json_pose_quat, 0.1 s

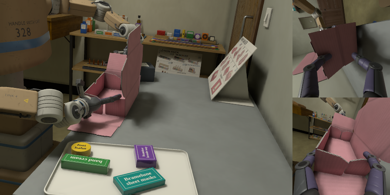R 415 -100 838, 13 99 -10, 96 -10 26, 118, tips 0 -67 146, 0 68 146. L 435 184 893, 4 -94 -34, 14 34 -93, 53, tips 0 36 146, 0 -33 146. Base. Camera 708 -1078 1212, -12 93 -33, 98 17 10
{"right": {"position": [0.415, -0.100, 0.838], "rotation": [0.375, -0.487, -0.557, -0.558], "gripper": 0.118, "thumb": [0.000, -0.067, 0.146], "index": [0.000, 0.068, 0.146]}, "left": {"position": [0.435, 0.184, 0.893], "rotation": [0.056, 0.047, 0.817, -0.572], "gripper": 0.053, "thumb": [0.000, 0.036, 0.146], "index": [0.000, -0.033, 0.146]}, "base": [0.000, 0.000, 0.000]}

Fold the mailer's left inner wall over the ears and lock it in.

{"right": {"position": [0.415, -0.098, 0.829], "rotation": [0.386, -0.496, -0.553, -0.547], "gripper": 0.103, "thumb": [0.000, -0.056, 0.149], "index": [0.000, 0.051, 0.150]}, "left": {"position": [0.436, 0.171, 0.890], "rotation": [0.054, 0.044, 0.818, -0.570], "gripper": 0.059, "index": [0.000, -0.040, 0.147]}}
